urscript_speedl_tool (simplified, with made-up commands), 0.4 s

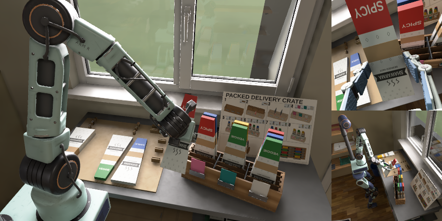R 52 568 702, 12 72 69, 95 12 -29, 74. Base. Camera 846, 0 55 84, 100 1 0

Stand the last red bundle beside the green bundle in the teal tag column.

speedl(in_tool([0.056, 0.251, -0.088, -0.27, 0.71, 0.03]), a=5)
rq_move(124)
set_base([0.000, 0.000, 0.000])
